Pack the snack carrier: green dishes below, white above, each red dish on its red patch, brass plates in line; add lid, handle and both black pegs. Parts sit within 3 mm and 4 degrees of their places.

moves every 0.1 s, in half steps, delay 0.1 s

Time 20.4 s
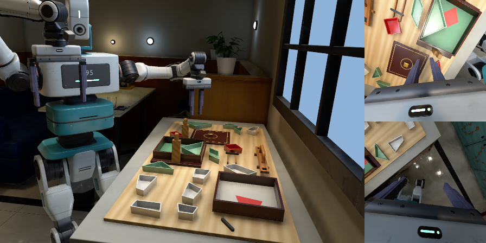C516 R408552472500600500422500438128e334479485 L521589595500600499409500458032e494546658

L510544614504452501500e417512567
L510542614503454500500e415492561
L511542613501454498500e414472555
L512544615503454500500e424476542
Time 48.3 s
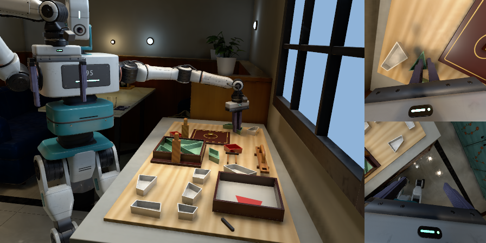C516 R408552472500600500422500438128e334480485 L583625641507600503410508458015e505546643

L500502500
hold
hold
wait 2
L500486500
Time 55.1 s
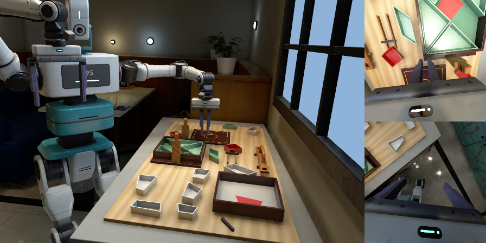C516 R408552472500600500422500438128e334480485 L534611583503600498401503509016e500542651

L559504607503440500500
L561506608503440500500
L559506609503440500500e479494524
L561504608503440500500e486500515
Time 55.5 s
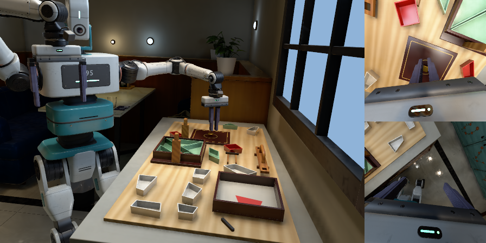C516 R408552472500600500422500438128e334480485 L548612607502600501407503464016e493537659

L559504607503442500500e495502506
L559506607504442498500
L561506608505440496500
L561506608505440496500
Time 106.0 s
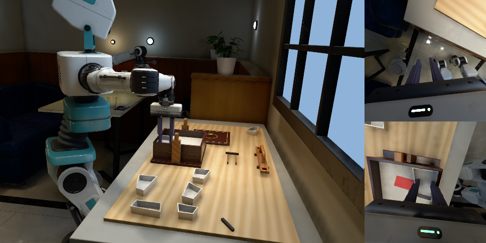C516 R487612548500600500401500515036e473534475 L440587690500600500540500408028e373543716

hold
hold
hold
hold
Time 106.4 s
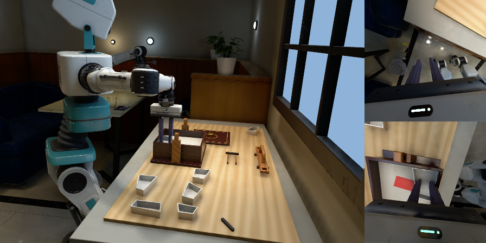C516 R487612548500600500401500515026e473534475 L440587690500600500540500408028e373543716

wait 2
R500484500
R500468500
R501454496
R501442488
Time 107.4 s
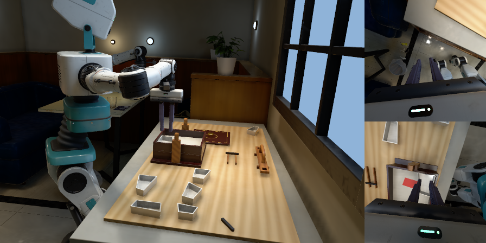C516 R488593538501600501401501512026e466534469 L440587690500600500540500408028e373543716

R499488398499492502500
R492522390497490500500e408572456
R485546389497490500500e397572466
R478558394497492500500e382546469
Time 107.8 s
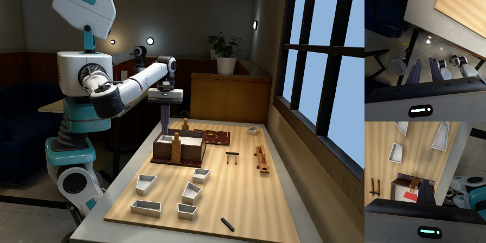C516 R487592516500600501400500506000e448547458 L440587690500600500540500408028e373543716

R471562394497492500500e374510476
R465562395497492500500e369484482
R462558399498492499500e381478496
R462552409497492498500
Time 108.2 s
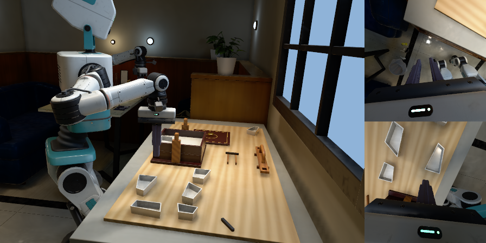C516 R480605493500600501400500500000e421551453 L440587690500600500540500408028e373543716

R466546430
R472540451497496500500
R482532468
R491524483
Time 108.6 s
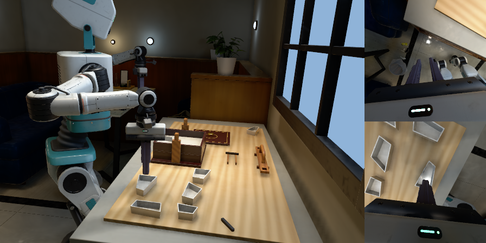C516 R473615479500600500400500496000e403550455 L440587690500600500540500408028e373543716

R495514494500500500500
hold
hold
R502500501
hold
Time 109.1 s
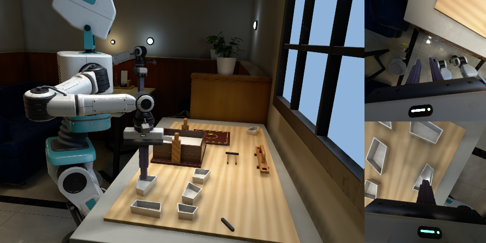C516 R472618478500600500400500496000e400550455 L440587690500600500540500408028e373543716

hold
hold
R500512500
R502522501e504508501
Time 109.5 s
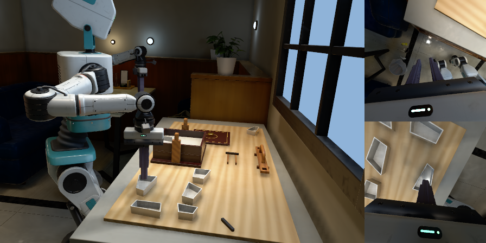C516 R472618478500600500400500496000e400550455 L440587690500600500540500408028e373543716

R502526501
R502524501
R500520500
R500516500500500500530
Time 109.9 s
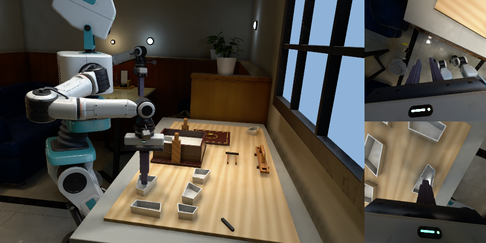C516 R473623478500600500400500496000e401551455 L440587690500600500540500408028e373543716

R500510500
R500504500
hold
hold
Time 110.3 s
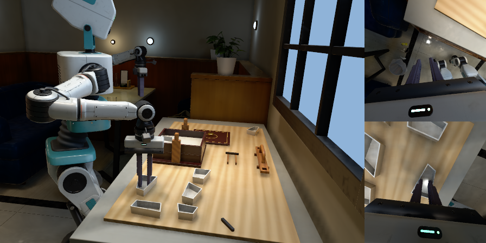C516 R473625478500600500400500496021e401551455 L440587690500600500540500408028e373543716

hold
hold
hold
hold
R500500500
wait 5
R500486500
R502472501
R502462507500504500500e503502500
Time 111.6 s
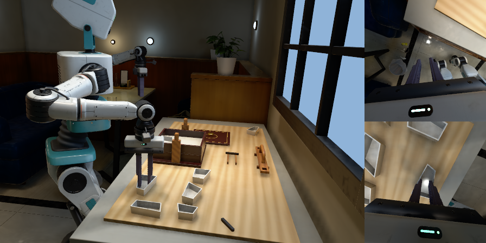C516 R473624478500600500400500496022e401550455 L440587690500600500540500408028e373543716

R508456516500508500500e514506498
R520448536500520500500
R531440557500532500500
R539432571500540500500
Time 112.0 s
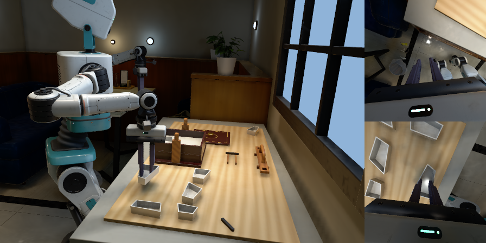C516 R475614482500600500400500504022e405551454 L440587690500600500540500408028e373543716

R544428577500544500500
R543426582502546501500e607470499
R545428583502546501500e612470509
R545436583500546500500e616476520
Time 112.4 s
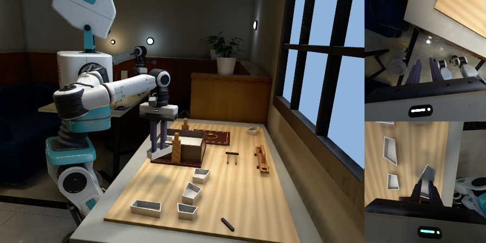C516 R484599499500600500407500535022e426546453 L440587690500600500540500408028e373542716

R545444586500548500500
R550464592501554498500
R555486599501558498500
R556498601501558498500
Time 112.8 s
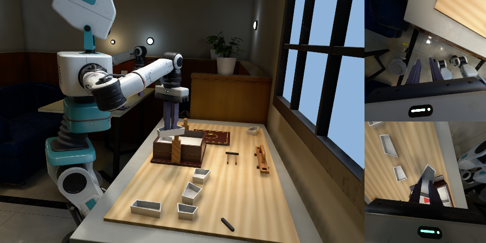C516 R494587518500600500426500567022e452541460 L440587690500600500540500408028e373543716

R556504604501558498500e594478571
R554520600501556498500e582478571
R552534593501554498500
R546546584501550498500
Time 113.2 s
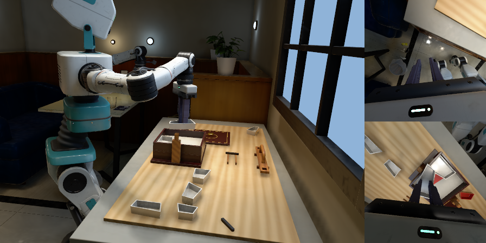C516 R507588540500600500461500592022e474536475 L440587690500600500540500408028e373543716

R540548572501542498500
R531544555501530498500
R521538534501520498500
R512530517501512498500
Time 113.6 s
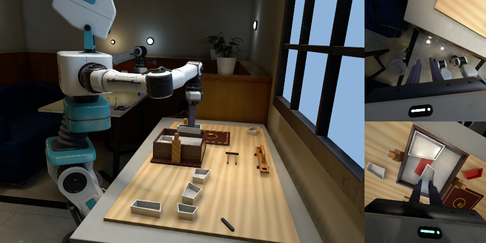C516 R515598557499600500492500600022e485537488 L440587690500600500540500408028e373543716

R505520506501506498500
R502512501
hold
hold
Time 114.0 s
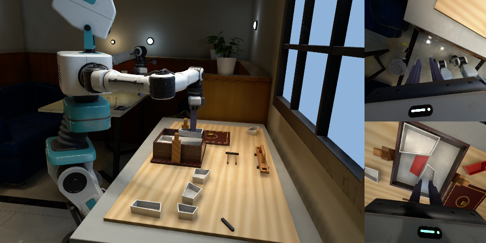C516 R517603559500600500498500600022e486539491 L440587690500600500540500408028e373543716

R500498500
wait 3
R502508501
R502518501
R501524498
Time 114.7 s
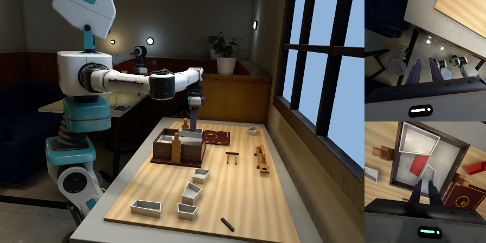C516 R517604559500600500498500600022e486539491 L440587690500600500540500408028e373543716

R501524498
R500522500
R500520500
R498518499
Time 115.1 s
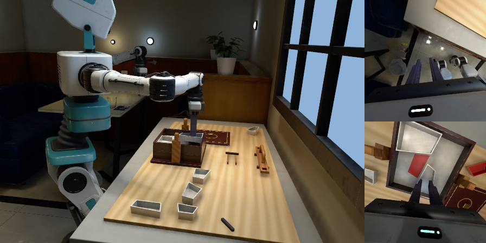C516 R517609559500600500498500600022e486541491 L440587690500600500540500408028e373543716

R500512500501500498490
R500506500501500498490
R500504500500500500490
hold
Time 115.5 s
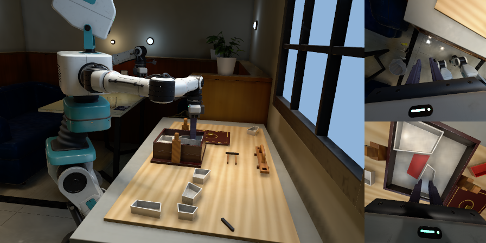C516 R517612559501600501498499600022e486542490 L440587690500600500540500408028e373543716

R500500500500500500490
hold
R500500500
hold
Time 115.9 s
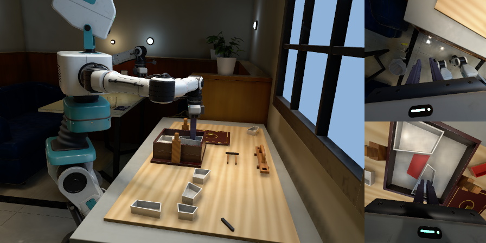C516 R517612559501600500498500600008e486542490 L440587690500600500540500408028e373543716

hold
R500484500
R500470500
R501460493500498500505e495482494
R499458482500494500500e489478484
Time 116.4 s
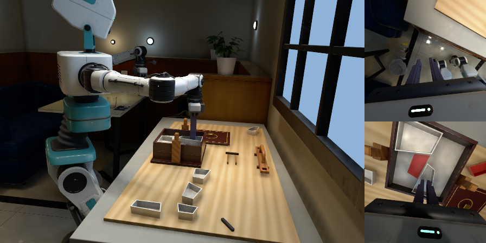C516 R517609559501600501498499600008e486541490 L440587690500600500540500408028e373543716

R498468458500486500500
R497480429500478500492
R496488404499470502500
R496492388499462502500
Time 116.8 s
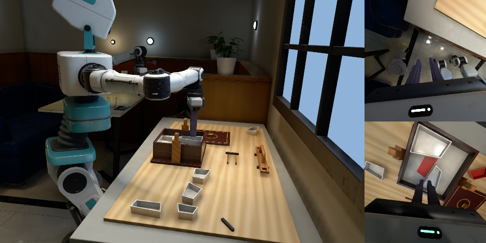C516 R517602550501600501487499599013e481538483 L440587690500600500540500408028e373543716

R498498382500460500500
R496504381500460500500
R496514381497462500500
R496522381497462500500
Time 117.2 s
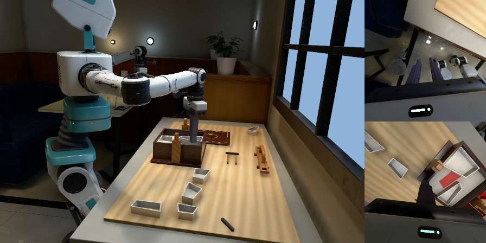C516 R516601524500600501459499591000e465540468 L440587690500600500540500408028e373543716

R497526384499460502500
R497526384500460500500
R497528384498460499500
R497528384497462500500e451506482
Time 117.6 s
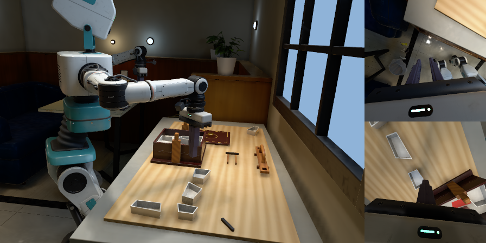C516 R515607498500600501435499576000e450541459 L440587690500600500540500408028e373543716

R496526388497462500500e460508487 Le501506498
R496524398498464499500e467502490
R498522418498472499500e478498493
R498522438500480500500e490502497 Le498500499
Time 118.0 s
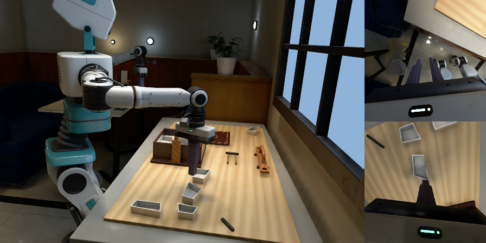C516 R514612474500600500416500554000e441542456 L440587690501600500540500408028e373543716

R499520462500486500500
R500520480498492499500
R499514492
hold
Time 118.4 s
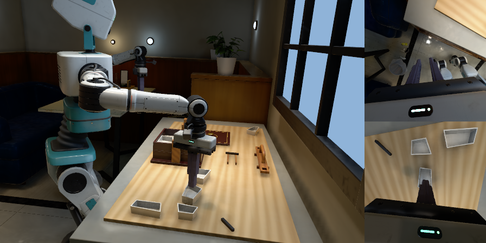C516 R514617464500600501410500544000e439542455 L440587690500600500540500408028e373543716

hold
hold
hold
R502510501
R502520501
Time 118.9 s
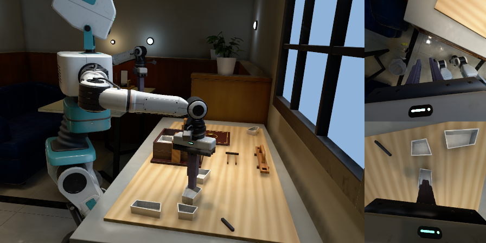C516 R514618464500600500410500544000e439542455 L440587690500600500540500408028e373543716

R502526501
R502524501
R500520500
R500516500499500502530
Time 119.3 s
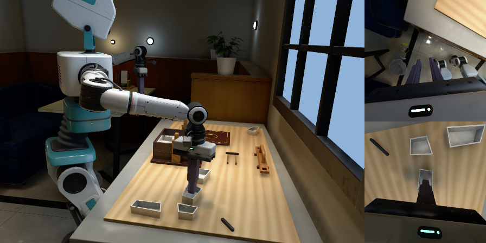C516 R514623464500600500410500544000e440542455 L440587690500600500540500408028e373543716

R500510500
R501504498500500500500
hold
R500500500
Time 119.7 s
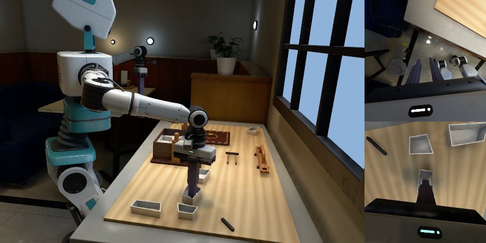C516 R514625464499600500410500544000e441542456 L440587690500600500540500408028e373543716

hold
hold
hold
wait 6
R500486500
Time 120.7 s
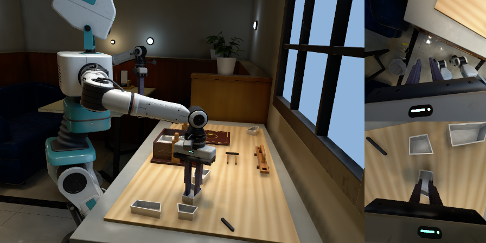C516 R514625464500600500410500544021e441542456 L440587690500600500540500408028e373543716

R500470503
R499458512500494500500
R500454526500486500500
R503448555500472500500
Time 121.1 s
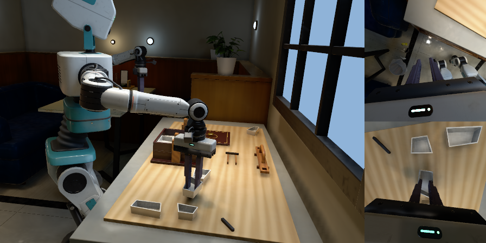C516 R514618466500600500409500542021e440541455 L440587690500600500540500408028e373543716

R505444585500460500500
R506440601502452501500
R503436606502446501500
R504436609500444500500
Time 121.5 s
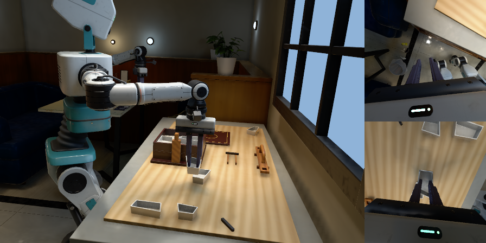C516 R515605484500600500401500511021e444541457 L440587690500600500540500408028e373543716

R505436608500446500500
R507438609502446501500
R505442611502446501500
R504458615500444500500e572486548
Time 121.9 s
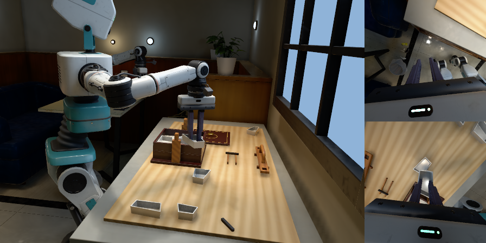C516 R516591509500600500405500469021e456540462 L440587690500600500540500408028e373543716

R505480621500440500500e570482554
R506506623502440501500e567484557
R507524622502440501500
R505532621502440501500
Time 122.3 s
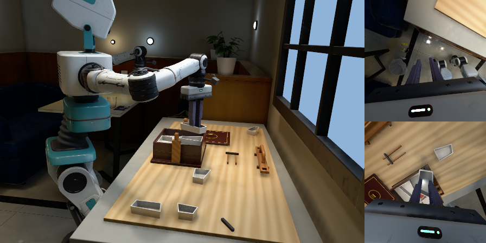C516 R517589535500600500428500430021e472537474 L440587690500600500540500408028e373543716

R505534621501440498500
R504530615501442498500
R503528604501448498500
R503528581503460500500
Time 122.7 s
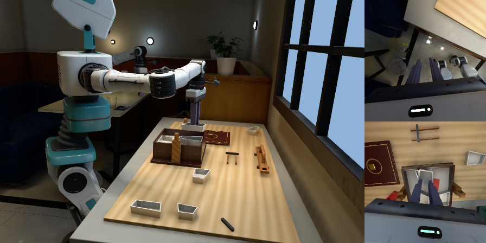C516 R519596561500600499466500406021e486537491 L440587690500600500540500408028e373543716

R503526555503472500500
R503524532501484498500
R502522514500494500500
R501512506
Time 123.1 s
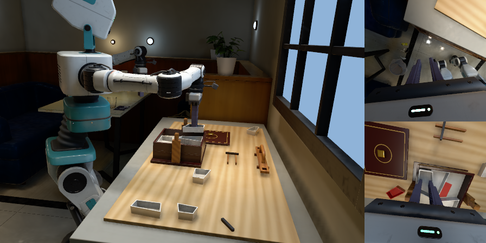C516 R519602572500600500485500401021e491539502 L440587690500600500540500408028e373543716

hold
hold
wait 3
R498504499
R498510499501498498500
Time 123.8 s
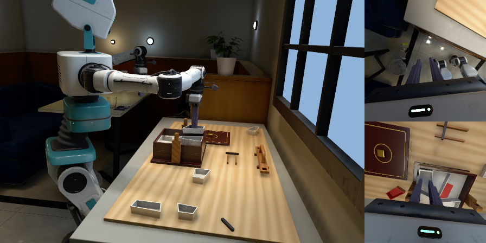C516 R519603572500600500484500401021e492540502 L440587690500600500540500408028e373543716

R498512499
R498512499
R500512500
R500512500
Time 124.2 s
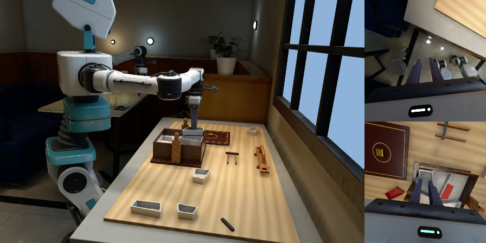C516 R519605572501600501485501401021e491541501 L440587690500600500540500408028e373543716

R500512500
R500514500
R500516500
R500518500e502498504
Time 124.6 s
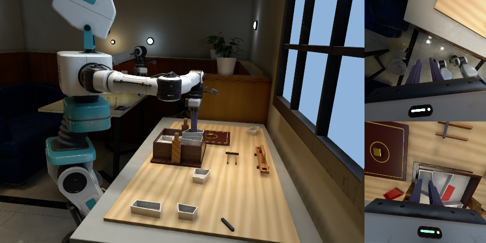C516 R519608572501600501485501401021e491542501 L440587690500600500540500408028e373543716

R500516500
R502512501500500500490
R500508500500500500490
R500504500500500500490
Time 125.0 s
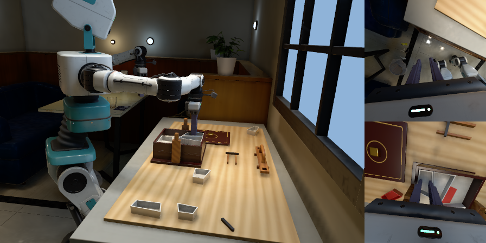C516 R519612572501600501485501401021e491543501 L440587690500600500540500408028e373543716

hold
R500502500500500500491
hold
hold
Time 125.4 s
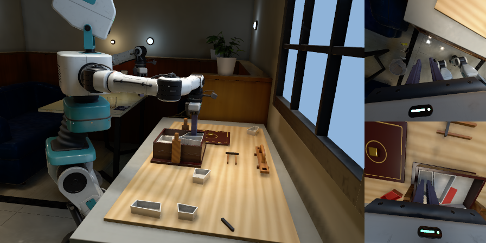C516 R519612572500600501485501401008e491543502 L440587690500600500540500408028e373543716

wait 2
R500484500498500499491
R498468499
R498456499500502500500
R497450490500508500500
